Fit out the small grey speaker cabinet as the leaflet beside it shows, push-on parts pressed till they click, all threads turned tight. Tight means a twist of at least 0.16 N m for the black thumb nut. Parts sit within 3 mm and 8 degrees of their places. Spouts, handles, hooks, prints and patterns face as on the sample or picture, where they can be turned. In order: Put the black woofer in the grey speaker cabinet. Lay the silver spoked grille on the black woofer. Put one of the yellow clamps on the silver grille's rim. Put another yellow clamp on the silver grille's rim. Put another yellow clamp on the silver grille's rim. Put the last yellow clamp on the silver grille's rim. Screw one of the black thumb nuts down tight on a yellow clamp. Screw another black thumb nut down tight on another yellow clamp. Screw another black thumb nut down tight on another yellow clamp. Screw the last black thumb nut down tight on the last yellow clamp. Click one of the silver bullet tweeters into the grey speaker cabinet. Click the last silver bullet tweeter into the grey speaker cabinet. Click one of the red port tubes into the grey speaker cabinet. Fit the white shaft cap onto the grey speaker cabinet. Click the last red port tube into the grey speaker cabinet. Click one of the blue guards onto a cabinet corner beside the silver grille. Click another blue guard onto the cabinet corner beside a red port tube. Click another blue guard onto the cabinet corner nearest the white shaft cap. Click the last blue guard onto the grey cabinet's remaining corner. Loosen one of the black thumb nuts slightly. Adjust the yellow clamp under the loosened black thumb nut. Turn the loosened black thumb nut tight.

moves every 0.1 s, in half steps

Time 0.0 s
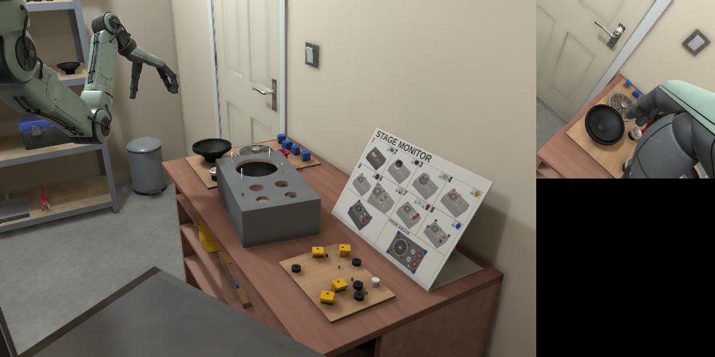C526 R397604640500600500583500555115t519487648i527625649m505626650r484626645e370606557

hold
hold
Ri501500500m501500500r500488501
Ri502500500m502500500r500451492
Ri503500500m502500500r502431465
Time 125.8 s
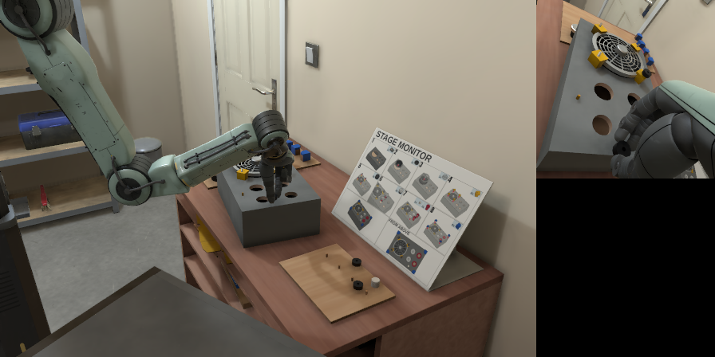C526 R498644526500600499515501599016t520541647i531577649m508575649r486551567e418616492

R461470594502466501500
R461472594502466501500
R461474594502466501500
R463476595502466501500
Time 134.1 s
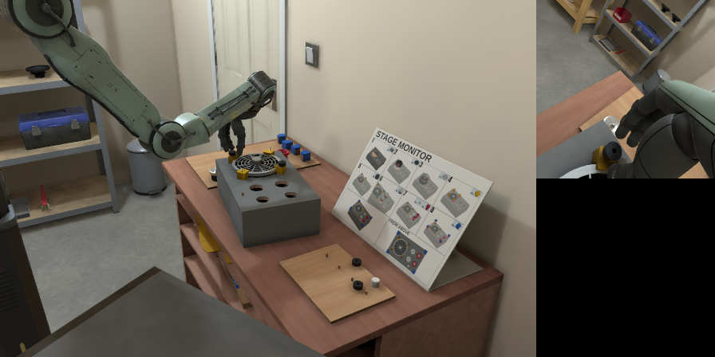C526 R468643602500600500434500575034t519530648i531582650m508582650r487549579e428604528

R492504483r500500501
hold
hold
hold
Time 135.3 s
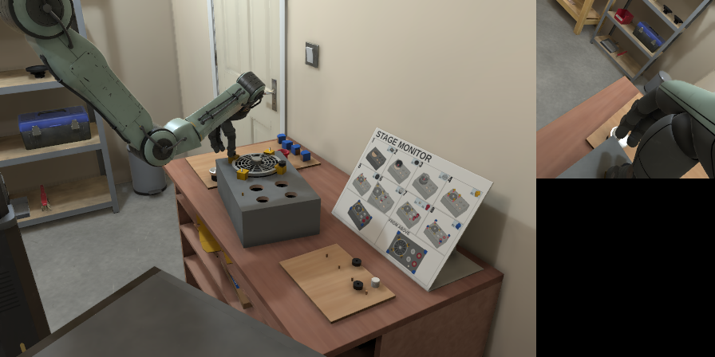C526 R459643601500600500434500575037t520526649i531583650m508582650r487549580e422608526

R492502540t500506500
R511502540
R526500530500498500500t496502500
R536498515t496499500
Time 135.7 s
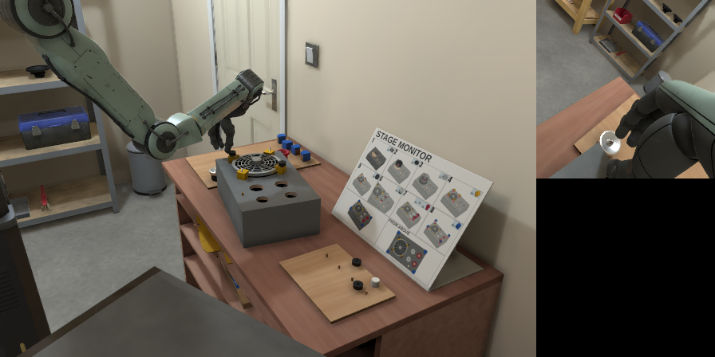C526 R460643609500600499433500575030t522534649i531583650m508582650r487549580e425604531

R538498495t496497500
R531500479t498496500
R518500467t499495500
R502500462t500496500
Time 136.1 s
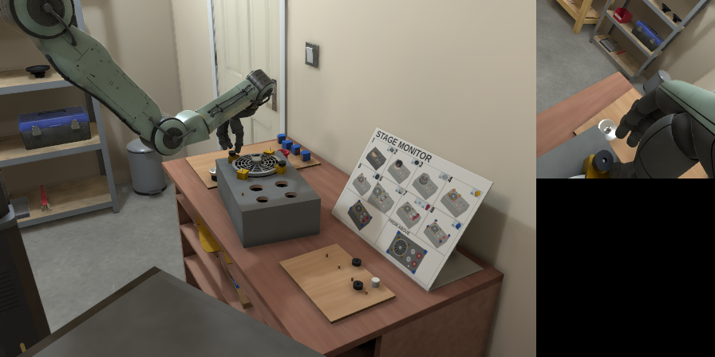C526 R467643606500600500433500574032t517532648i531583650m508582650r487549580e428603531

R484500465t502497500
R476500474t503498500
R495502485t504500500
R519504493t503501500
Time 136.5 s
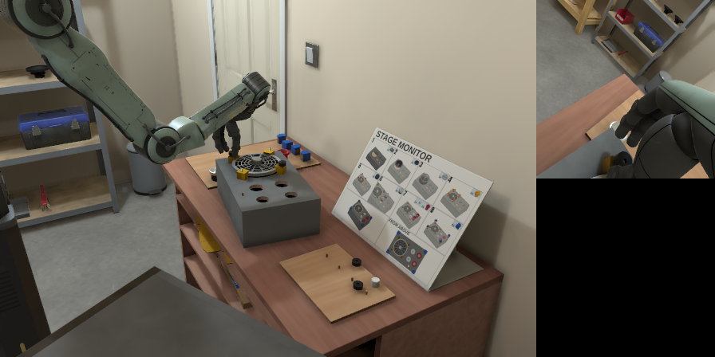C526 R464643600500600500433500574036t519528649i531583650m508582650r487549580e425606526

R520504498t501502500
hold
hold
R500498500
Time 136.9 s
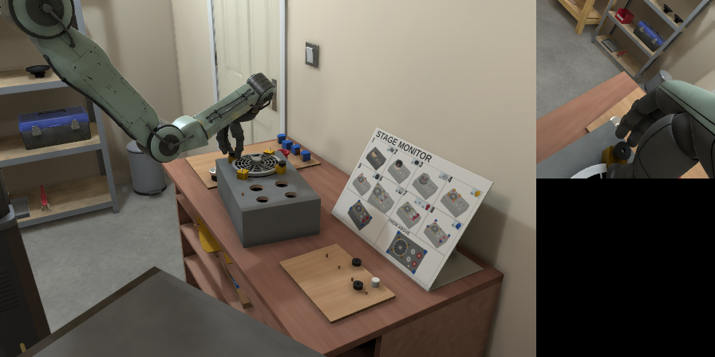C526 R467644599500600500433500574034t520529648i531583650m508582650r487549580e427605527

R501498503
R503496518
R500494531501502498500
R491496511
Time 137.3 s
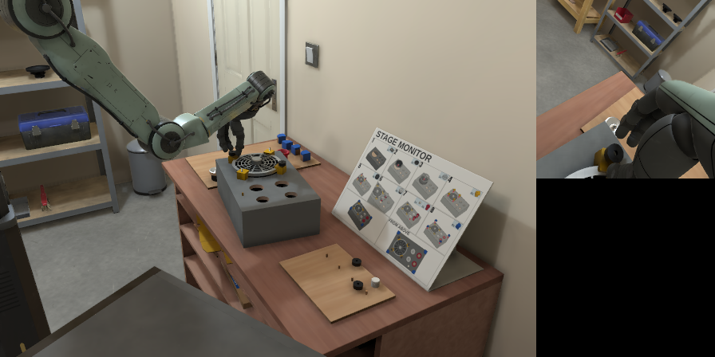C526 R467643603500600500434500575034t520529649i531583650m508582650r487549580e428604529

R477500484
R466500479t500502500
R460498492t501503500
R464500513
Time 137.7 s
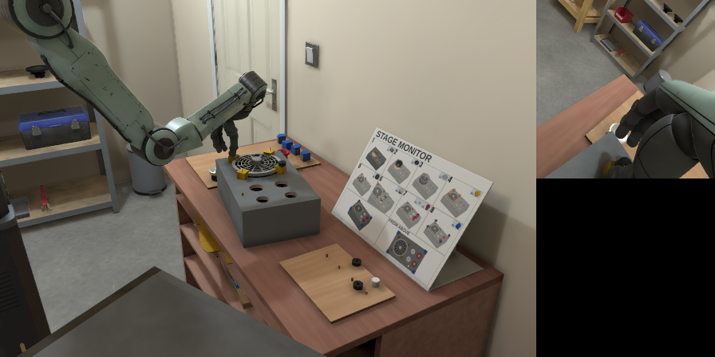C526 R461643600501600500434500575037t519527649i531583650m508582650r487549580e423608526

R473502528t501504500
R479502522t500505500
R488500504t498504499
R502498482t499501500
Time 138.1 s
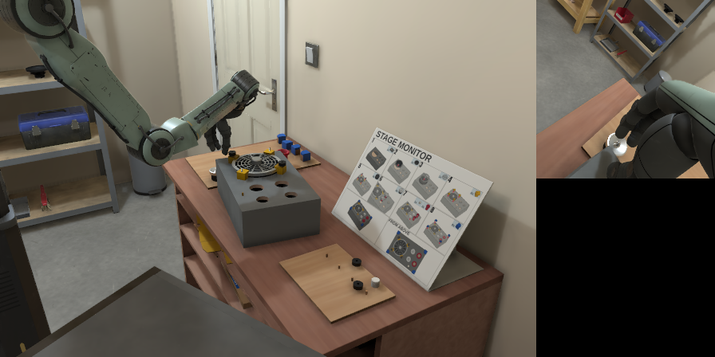C526 R456643604501600500434501575032t520531649i531583650m508582650r487549580e420608527

R516498470t499499500
R527498475t500498500
R535500484
R540504496t500499500
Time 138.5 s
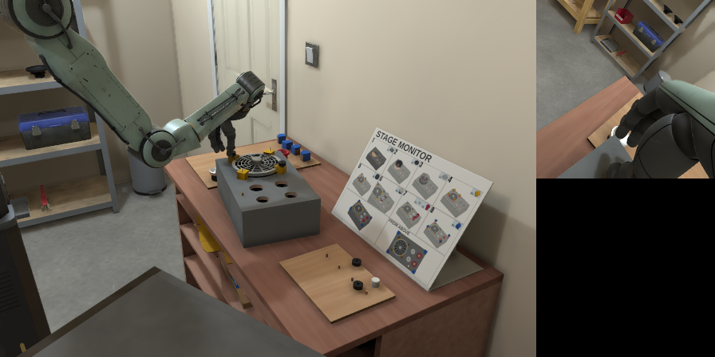C526 R462643599501600500434500575033t520530649i531583650m508582650r487549580e423608525

R539506505
R523504505
hold
R500500500
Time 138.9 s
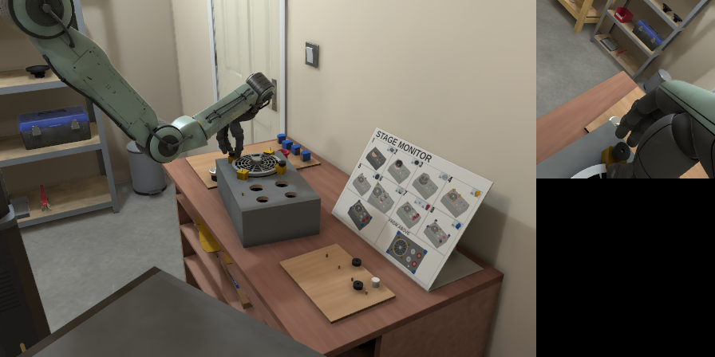C526 R467644599500600500434500575034t520530649i531583650m508582650r487549580e426605526

hold
Rt500502500i500497500m500498500
Rt500505500i500494500m500495500
R500502500t500505500i500494500m500495500
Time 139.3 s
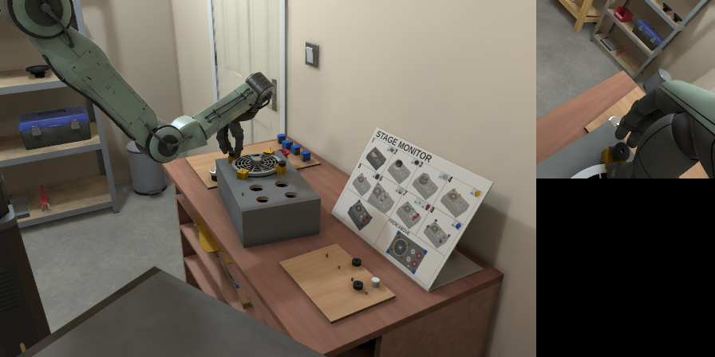C526 R467644600501600500434500575029t520532649i531580650m508580650r487549580e426605526

Rt500505500i500494500m500495500
Rt500504500i500494500m500495500
Rt500504500i500494500m500495500
Rt499500500m500495500
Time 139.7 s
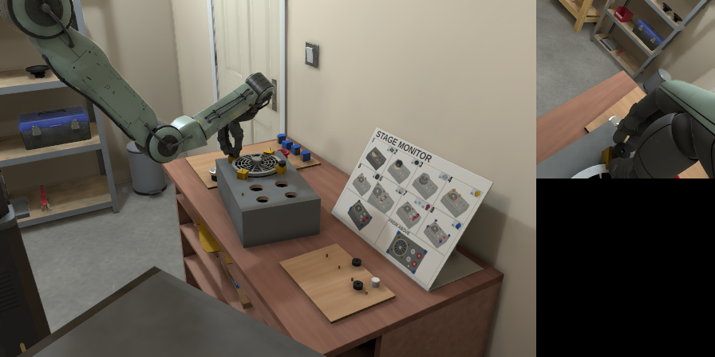C526 R467644600501600500434500575018t520536649i531573651m508574650r487549580e426605526

Rt500506498i499496498m500497498
Rt501518494i498492496m499493496r500500497
R501500498t503528490i498487495m499489494r500500496
R501498498500506500500t503529489i498486495m499488494
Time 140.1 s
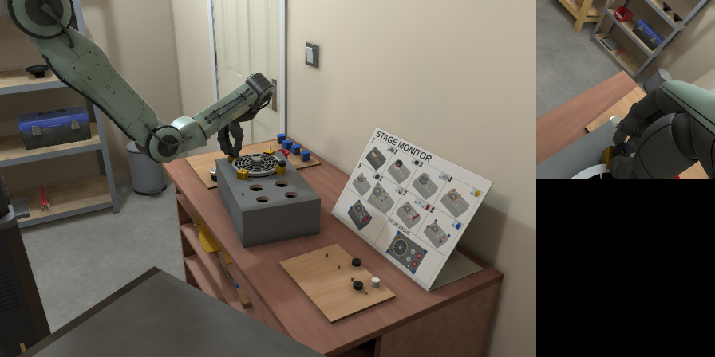C526 R467644599501600500434500575014t520539648i531572650m508573649r487549576e426606526

R500498500500534500500t503527490m499487494r500500497
R500498500500564500500r500500497
R500498500503578499500m500488495r500500497
R499498502503580499500i496486495r500501497
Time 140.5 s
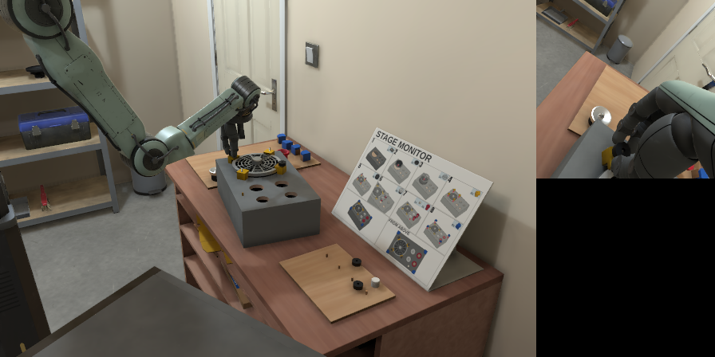C526 R467644599500600500477500597013t519540648i532571650m508572649r487549573e418612519

R499498502500578500500
R502498501500576500500r500501497
R502498501501574498500
R500498500501570498500r500501497
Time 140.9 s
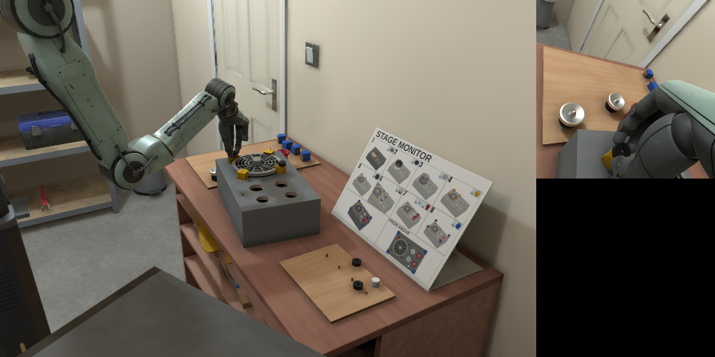C526 R467644599500600500533500594014t519539648i531571650m508572649r486550570e406617513

R502500501501568498500
R502500501500568500500
R502498501500568500500
R503500499500568500500t508526490r500501499
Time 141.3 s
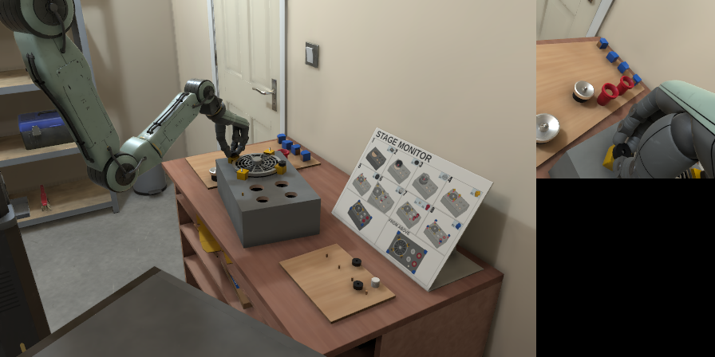C526 R466644600500600501575500566013t516539648i531570649m508572649r486551568e399619511

R503500499498568499500
R503500499498570499500
R504500498500572500500
R504500498499576502500t511527490
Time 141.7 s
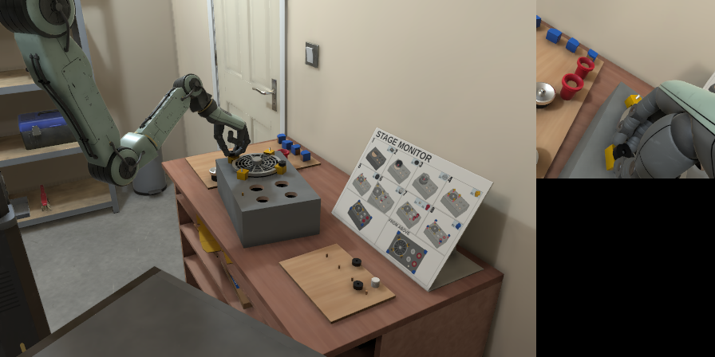C526 R466644600501600502598499519013t515539648i531569649m508573649r486552567e398617517

R504500498497580501500
R502498497497560501500
R503498495497528501500t514528490i498489496m499487494
hold
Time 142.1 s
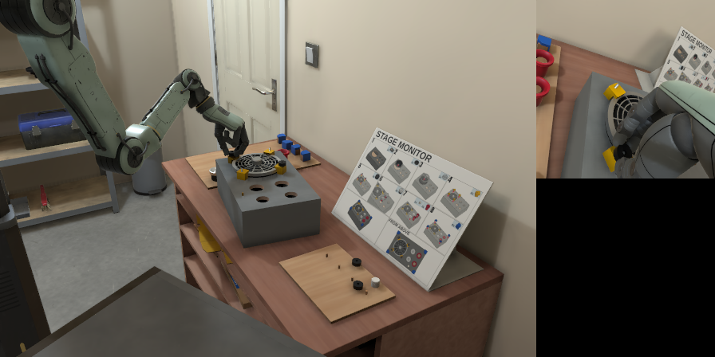C526 R467644600501600501599499485012t513539647i531568649m508573649r486552567e400614526

R501498494499502502500
Rt516528490
hold
Rt515526491
Rt508513496i498495498m499494497
R503498495t499500500i500501500m500499500
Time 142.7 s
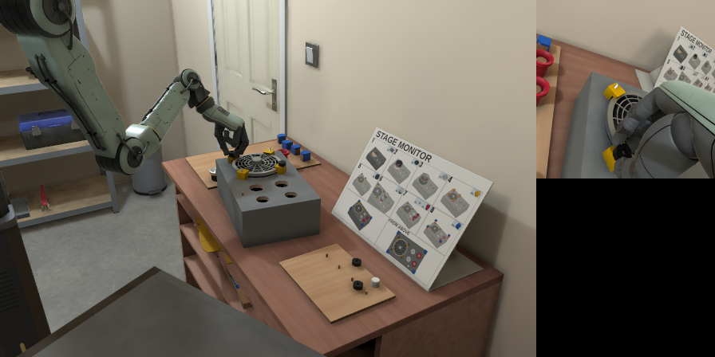C526 R467644600501600501599499485013t514539648i531569649m508573649r486552567e400614526

Rt500499500m500501500
Ri500501500
Rt502501500i500501500m500501500
R499500497t501500500i500501500m500502500
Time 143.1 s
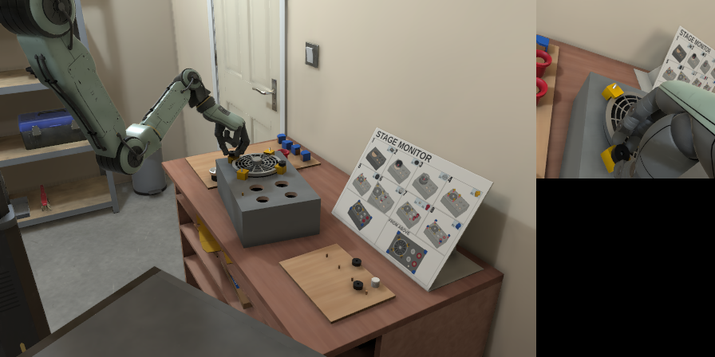C526 R467644600501600501599499484018t513536648i532571650m508574649r486552567e400614526

Rt502497500i500506500m500506500r500499501
Rt504493500i500512500m500509500r500498506
Rt505492500i499513500m500508500r500497508
Rt504495500i499507500m500504500r500498508
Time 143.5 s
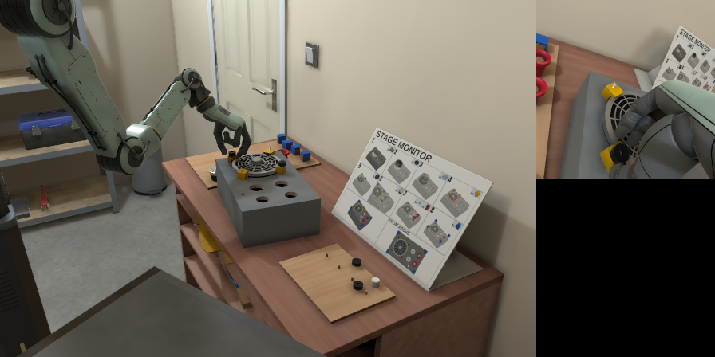C526 R467644599501600500599499484036t518529648i531583650m508583649r487549574e400614526

Rt502499500r500499506
Rr500500504
hold
Rr500500501
R496500502499500502500r500500501
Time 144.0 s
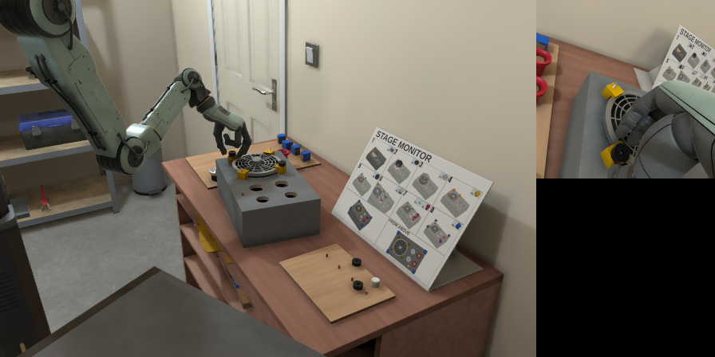C526 R467644599501600500599499484036t519528648i531584650m508584649r487548579e400614526

R496502502499480502500
R499502502502448501500
R501500498502430501500
R499498497500426500500
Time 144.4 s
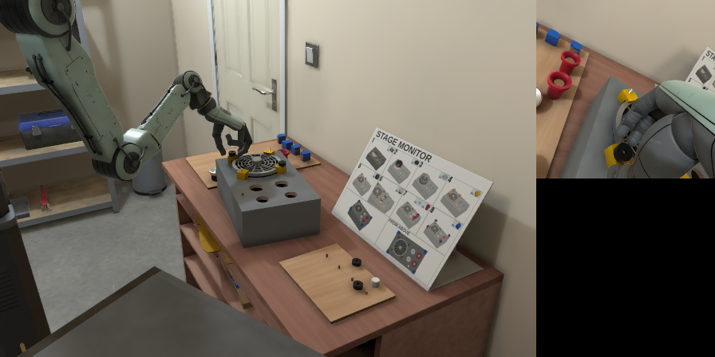C526 R466644600499600500599501516036t519529648i531584650m508584649r487548580e399616520

R499498497501426498500
R500500500503428499500
R502500501503440499500
R500500500502468501500
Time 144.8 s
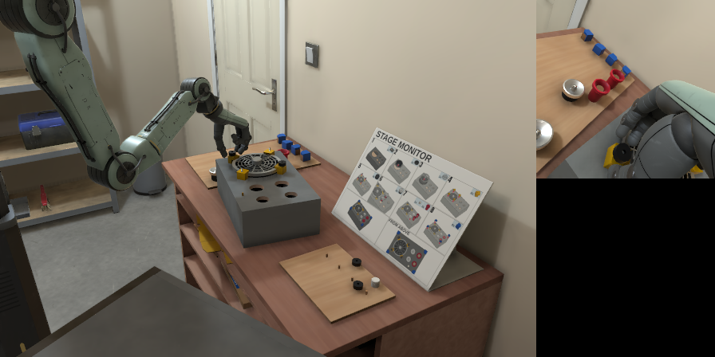C526 R466644600500600500578500563036t519529648i531584650m508584649r487548580e399618512

hold
R500500500500500500500
hold
hold
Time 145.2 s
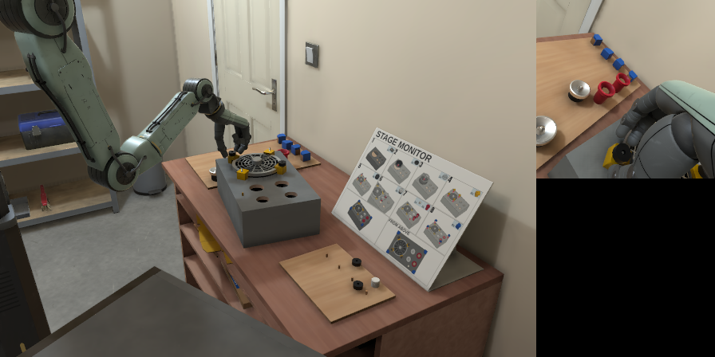C526 R466644600500600500575500566036t519529648i531584650m508584649r487548580e399618512

Rt501502500i500498500m500498500
R501500498t501504500i500496500m500496500
R499500497
Rt500503500i500496500m500496500
Rt500503500i500496500m500496500
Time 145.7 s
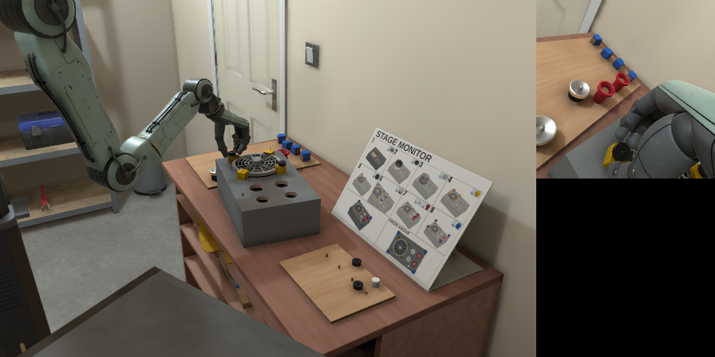C526 R466644600500600500575500566028t520532648i531580650m508579649r487548580e399618512

Ri500496500m500496500
Rt500503500i500496500m500496500
Rt500503500i500496500m500496500
Ri500496500m500496500
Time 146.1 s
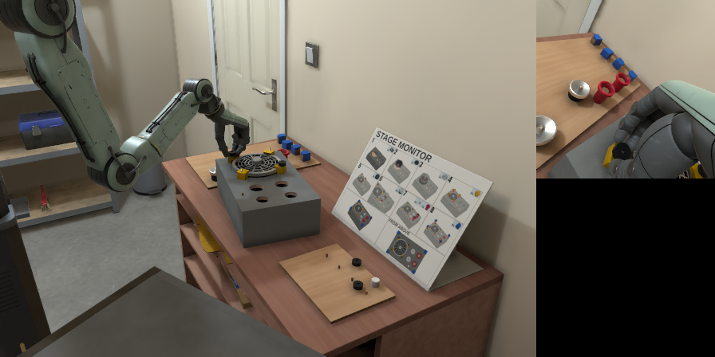C526 R466644600500600500575500566020t520536648i531575650m508575650r487548580e399618512

Rt500503500i500496500m500501500
Rt500502500i499499500m500499500
Rt501514496i498494498m499493497r500500497
Rt502522493i498490496m499488495r500500496
hold
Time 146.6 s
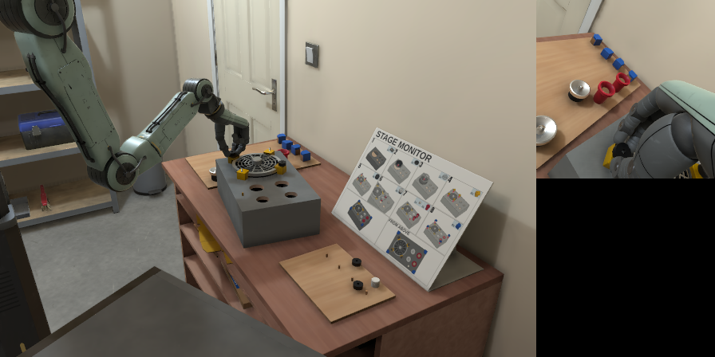C526 R466644600500600500575500566015t519539648i530572650m508573649r487549577e399618512

R500500500500510500500t503522492i498489496m499489495r500500497
R500500500500538500500t503525491i498488496m499487495r500500497
R501498498500560500500t504528489i498487495m500486494r500500497
R503500499500570500500t506528489r500501497
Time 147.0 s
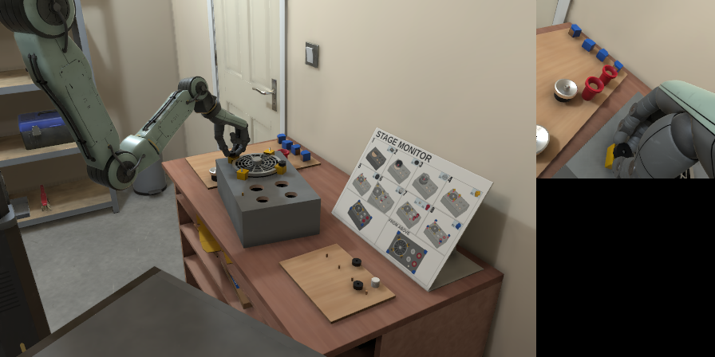C526 R466644600499600501589500545014t516539648i531571649m508574650r487549573e398618514

R503500499498574499500m499484492r500501497
R502500497497576501500t510529489i497489496r500501497
R502500497499580502500
R500500496500584500500t512527489m499482492r500501498
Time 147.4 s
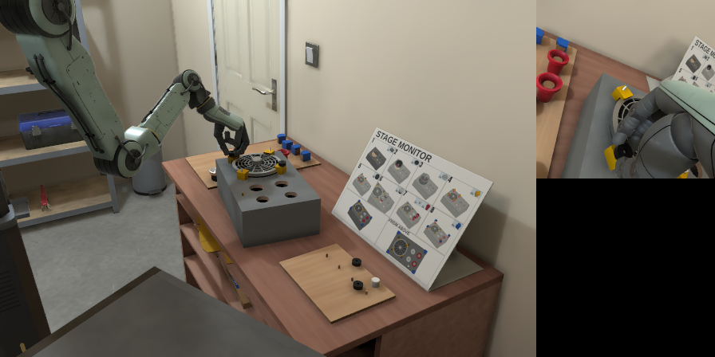C526 R466644600500600501599500490012t512541647i531568648m508574649r486550570e400615525

R501500494497586501500
R500498493497572501500t517526490i498492497r500501498
R498498492499538502500
Rt523527490i498496498m498480491r500501499
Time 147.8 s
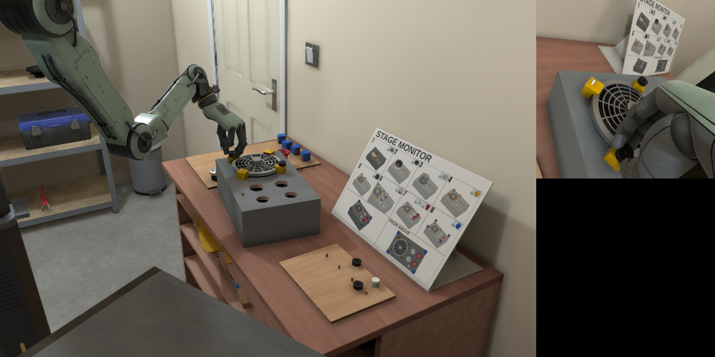C526 R467644601501600500584499446009t507542646i531565647m509575650r486551567e404609537

R499496494500498500500
Rt525527490i498496498
hold
hold
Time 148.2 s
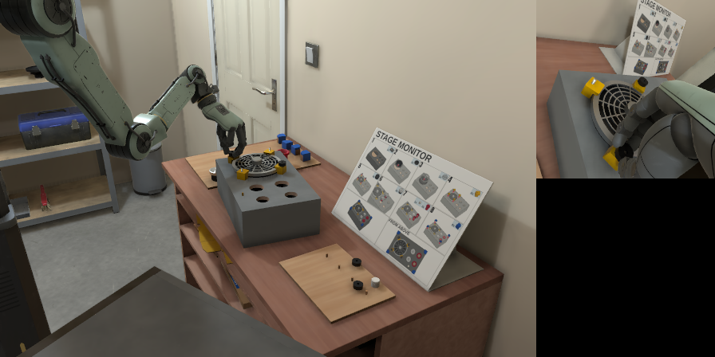C526 R467644601502600500585499448011t510541646i531566648m507575650r486552567e404609537

Rt524528489i497493497
Rt515522493i498495498m500485494
Rt507507498i499498499m500495498
R500496496t498500500i500499500m500501500
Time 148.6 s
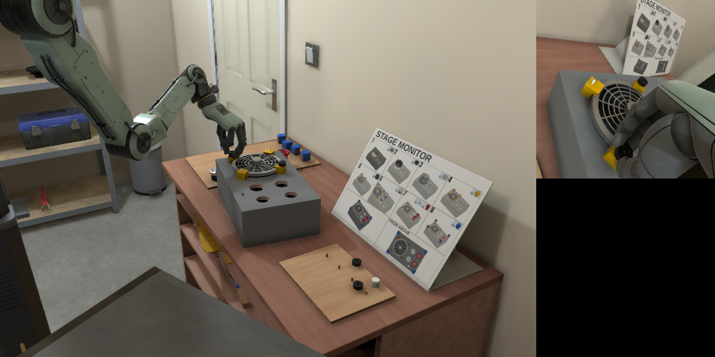C526 R467644601501600501585499448012t511541647i531568648m508575650r486552567e404609537

Ri500500499
Rt499500500i500501500m500501500
Rt501500500
Rt501498499i500503500m500503499
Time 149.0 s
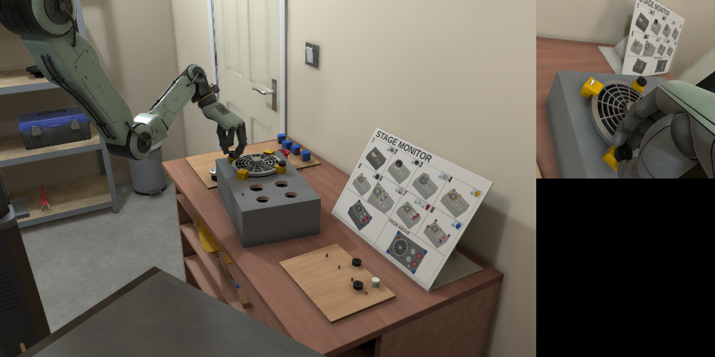C526 R467644601501600501585499447015t509539647i531569648m508577650r486552567e404609537

R499498497t504492500i500509500m500506499r500499504
R499496497t507488501i500516501m500509500r500499506
R499482497t507491502i500517501m500506501r500499506
R503466495500496500500t505496501i499508501m500502500r500499506
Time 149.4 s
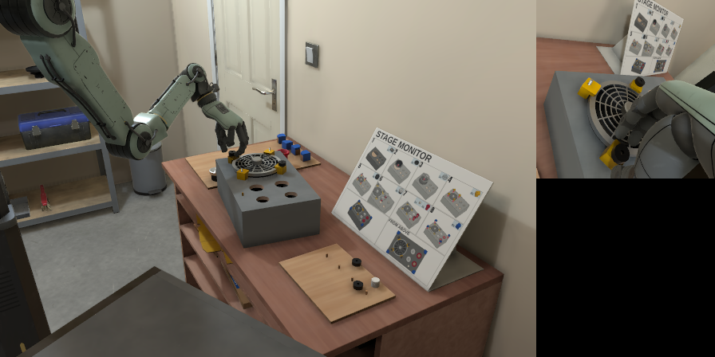C526 R467642600501600500584499447038t516528648i532584649m508585650r487550573e404609537

R522460476500490500500i499500501r500499506
R540464450500486500500t502503501i499500501m500498500r500498505
R555476430500482500500i500497500m501497500
R561490420500480500500t501503500m500499500
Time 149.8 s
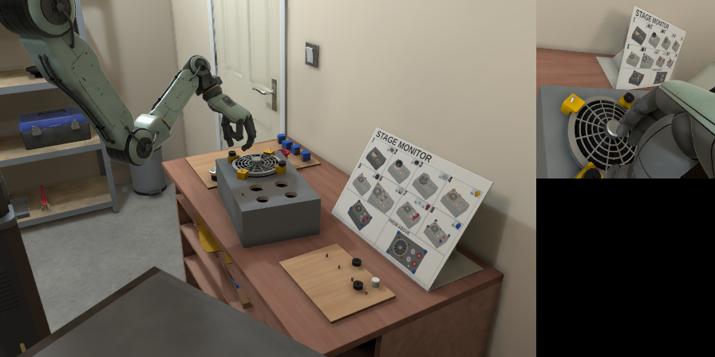C526 R474634591501600501590499455036t519529649i531586650m508584650r487548579e406611531

R564500419500480500500t501510498i500493499m500495499r500500498
R563506421500478500500t501500500i500498500m500499500r500500501
R563510421500478500500t500497500r500500501
R564512419500478500500
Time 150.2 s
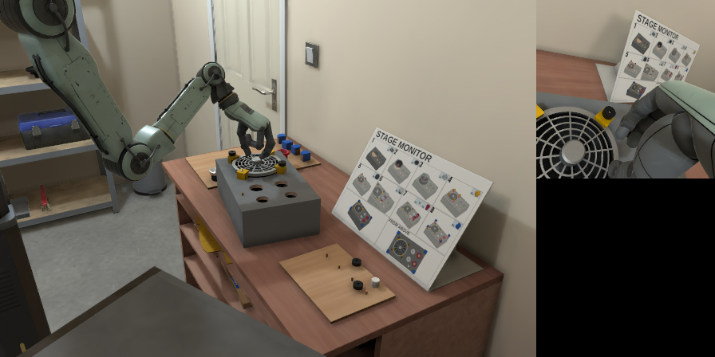C526 R488635573500600501596500471031t520532648i531581650m508581649r487548580e407615518

R564514419499476497500
R562516418499476497500
R561518420500476500500
R560520422500476500500
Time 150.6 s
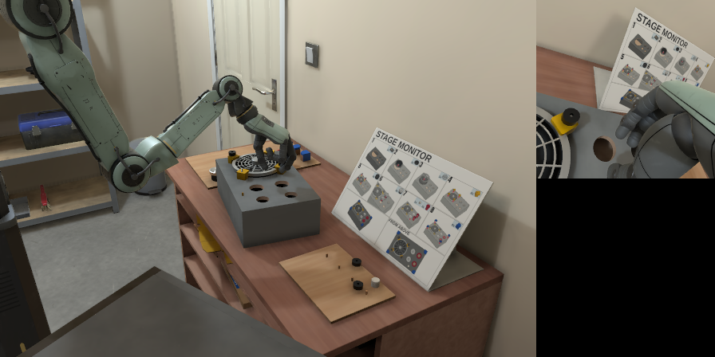C526 R502639555499600501599501489033t519530648i531582650m508582650r487548580e408617508

R562520423499476497500
R563522421499476497500
R563524421500476500500
R562524423500476500500
